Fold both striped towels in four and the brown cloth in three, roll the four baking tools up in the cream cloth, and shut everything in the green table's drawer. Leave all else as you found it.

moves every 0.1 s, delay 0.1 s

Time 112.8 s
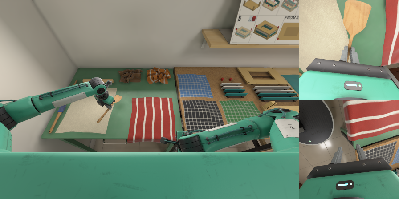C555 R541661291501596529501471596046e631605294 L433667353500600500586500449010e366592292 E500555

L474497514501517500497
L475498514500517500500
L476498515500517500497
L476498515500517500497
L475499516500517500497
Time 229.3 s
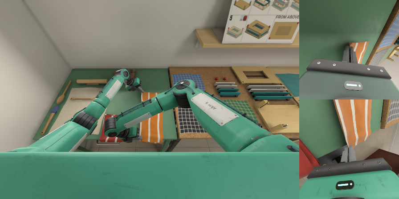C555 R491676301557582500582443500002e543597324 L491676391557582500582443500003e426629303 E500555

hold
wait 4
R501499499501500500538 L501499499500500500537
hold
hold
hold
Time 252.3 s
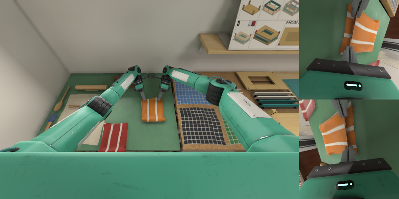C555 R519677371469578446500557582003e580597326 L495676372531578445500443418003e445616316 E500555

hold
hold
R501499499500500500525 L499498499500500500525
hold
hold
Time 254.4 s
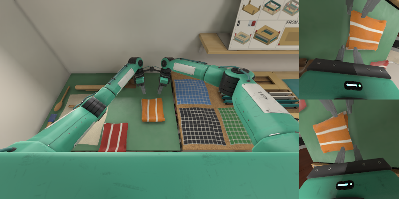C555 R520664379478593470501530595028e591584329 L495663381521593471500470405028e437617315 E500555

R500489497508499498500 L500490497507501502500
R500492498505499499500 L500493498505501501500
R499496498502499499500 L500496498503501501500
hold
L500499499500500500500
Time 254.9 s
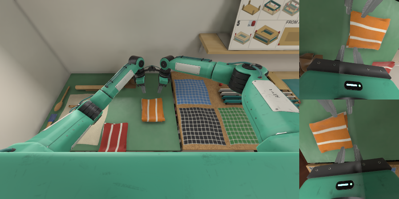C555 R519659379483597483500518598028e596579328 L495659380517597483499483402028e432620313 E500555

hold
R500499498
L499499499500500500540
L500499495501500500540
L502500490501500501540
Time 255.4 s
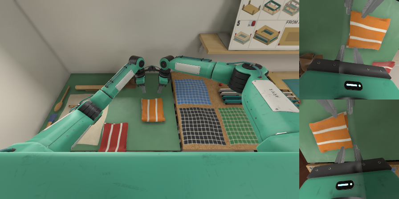C555 R519659379483597483500518598028e596579328 L495659380517597483499482402036e433620313 E500555

L505503484502500502523
L507505478503500503500
L507508473505500505500
L507512469506501506500
L507517467506501506500
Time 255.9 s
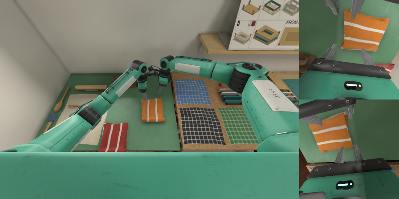C555 R519659379483597483500518598028e596579328 L498662369512599489500489401080e430627306 E500555

L506521467506501506500
L504522472506501506500
L501521479504500504500
L500519484503500503500
L499515489502500502500
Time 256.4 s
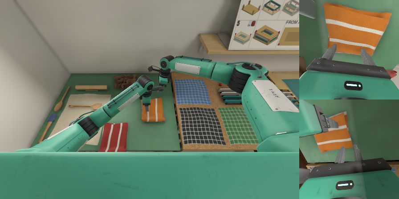C555 R519659379483597483500518598028e596579328 L500673356502600499500499400080e427634297 E500555

L499509494
hold
L500500499
L500499499
hold
L500502499500500501500
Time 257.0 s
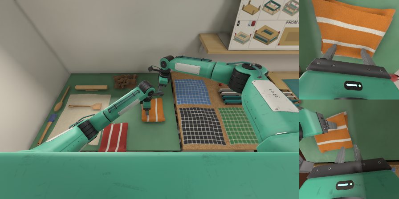C555 R519659379483597483500518598028e596579328 L500677354501600500500500400080e427635296 E500555

L500507499
L500508499
hold
hold
hold
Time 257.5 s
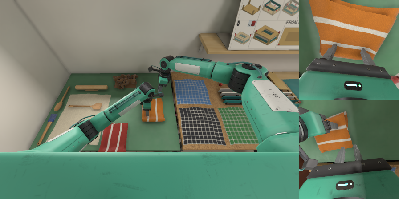C555 R519659379483597483500518598028e596579328 L500679354500600500500500400080e427635296 E500555

hold
L500500499
L500501499
L499502499
L499502499
L500502499
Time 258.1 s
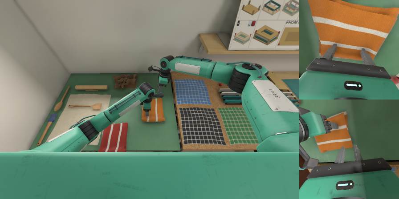C555 R519659379483597483500518598028e596579328 L500680354500600500500500400080e427635296 E500555

L500502499
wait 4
L500502499
hold
hold
L499502499
L495502499
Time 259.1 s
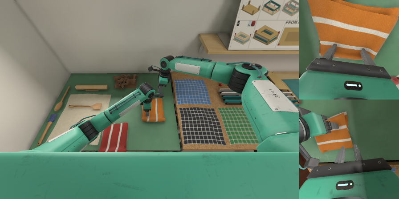C555 R519659379483597483500518598028e596579329 L500680354500600500500500400080e427635296 E500555

L491501499
L486501500
L482502500
L478502501
L475502501
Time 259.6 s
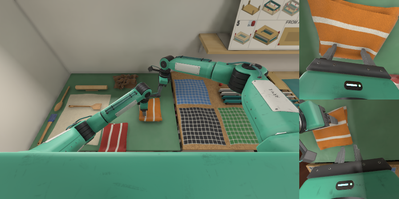C555 R519659379483597483500518598028e596579329 L494680354500600500500500400080e423635295 E500555

L473502501
L473502501
L472502502
L473502502
L473501502
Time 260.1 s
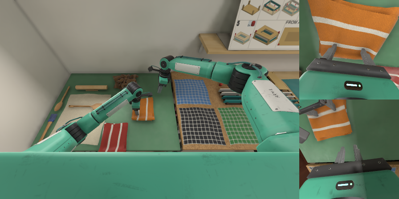C555 R519659379483597483500518598028e596579329 L481680356500600500500500400080e414634292 E500555

L473502501
L473502501
L473502501
L473502501
L473502501
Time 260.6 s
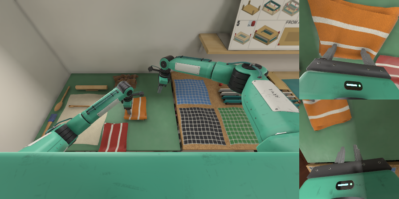C555 R519659379483597483500518598028e596579329 L468680357500600501500501400080e404632290 E500555

L473502501
L474502501
L474501501
L473501501
L473502502
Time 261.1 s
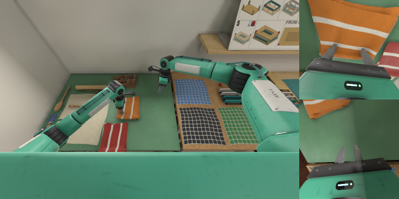C555 R520659379483597483500518598028e596579329 L455680358500600500500500400080e396630286 E500555

L474502502
L477501501
L481501500
L485502500
L489502499
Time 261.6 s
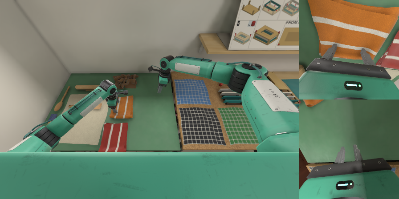C555 R520659379483597483500518598028e596579329 L443680360500600501500501400080e388626283 E500555

L494502499
hold
hold
L500499499500500500500
L499496499
L499492499
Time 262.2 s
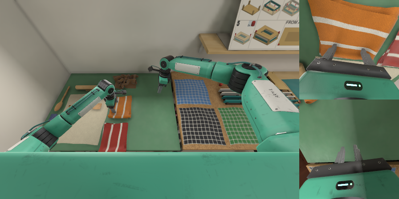C555 R520659379483597483500518598028e596579329 L442680360500600501500501400080e387626283 E500555

L500484499
L501478499
L502473501499500500500
L503470504499500498500
L508471510500500497500
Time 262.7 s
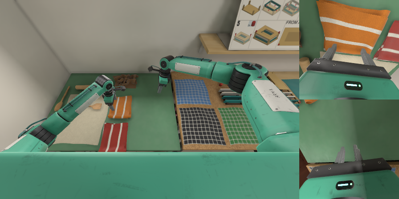C555 R520659379483597483500518598028e597579329 L442670360501600500500500400080e386624285 E500555

L512475514500500497500
L513481516500500497500
L513485515
L510490511500500498500
L508493508
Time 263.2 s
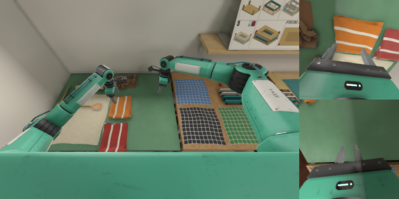C555 R520659379483597483500518598028e597579328 L448659368506600500500500400080e391621293 E500555

L504497504
hold
hold
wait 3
L501499500
hold
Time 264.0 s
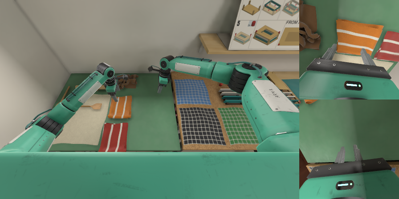C555 R520659379483597483500518598028e597579328 L449659369507600500500500400080e392621294 E500555

L501499499
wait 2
B500501500
B504508500
B510521500
B516536500
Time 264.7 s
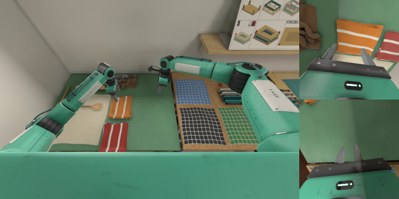C555 R519659379482597483500518598028e596579329 L449658370506600500500500400080e391621295 E500555

B520545500
B521549500
B520546500
B517537500
B511523500
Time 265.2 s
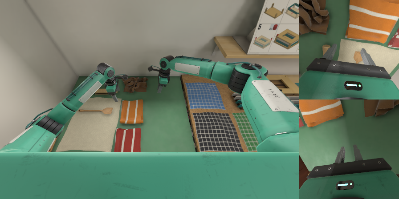C555 R520659378483597482500518598028e598579328 L450659369507600500500500400080e393621294 E500555

hold
hold
hold
hold
hold
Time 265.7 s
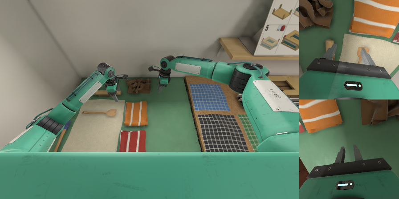C555 R520659379482597483500518598028e596579329 L449658369506600500499500400080e392621295 E500555

hold
hold
hold
hold
hold
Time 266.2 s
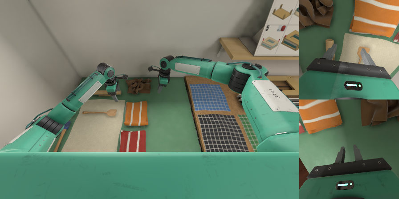C555 R520659379483597483500518598028e597579328 L449659369507600500500500400080e392621294 E500555

R495499502501500499510 L501499505500500499493
R489499504503500499500 L503499511500500498500
R483499508504500498500 L506499518500500497493
R480500512505500498500 L507500523500500496500
R475500516507499497500 L509501531501500494493
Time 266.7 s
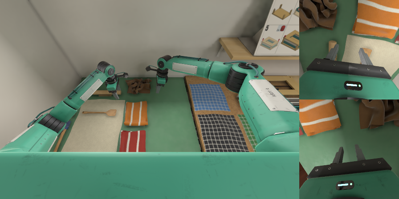C555 R516659381484598486500515599038e593579330 L450659374509600499500500400068e395620297 E500555

R474502520509499496500 L510503535501500493500
R477504524509500496500 L511505536501499494493
R482508525507500497500 L511508534501499495500
R488514521504500498500 L509512526501500497493
R493518516e467510499 L507515518
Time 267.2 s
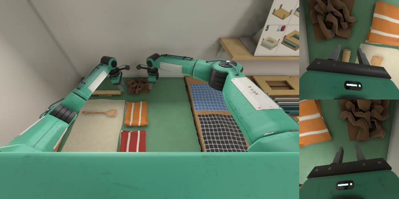C555 R503662392490600498500502600038e575580333 L456661392520598500500500400054e406617307 E500555

R498516511 L505514510500500500494
R500511508 L503509506
R500506503 L502504502
hold
hold
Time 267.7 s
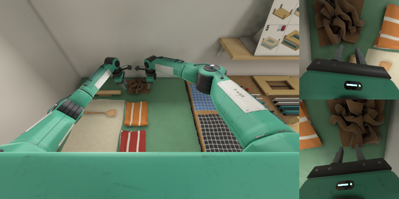C555 R501669399491600500500500600038e565584332 L458668398521598499500499400041e412616311 E500555

L500499499
hold
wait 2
R501498498
hold
hold
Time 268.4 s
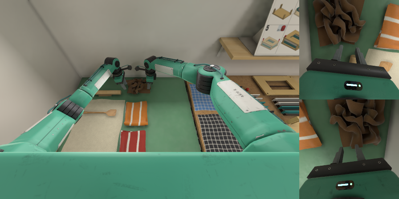C555 R501669398491600500500500600038e565584332 L458668398521598500500500400041e412616311 E500555

hold
R501499498500498500497 L500500499501500501500
R500499496501495500500 L500500499501501502500
R499499495501492500500 L500501499500501502500
R498499494500490499500 L500501500500502503500
R498501494500487499500 L500503500500502504500
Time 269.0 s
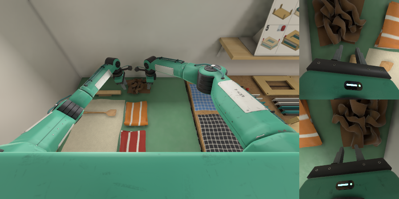C555 R501669398491600500494500600035e566584332 L457668398519598500499500400041e412615311 E500555

R497502494500485499500 L500504500501503504500
R498502495501485500500 L500505500501503504500
R498503496501485500500 L500505499501503504500
R499504496500485499500 L500505499500503504500
R498504497500484499500 L500506499500502505500
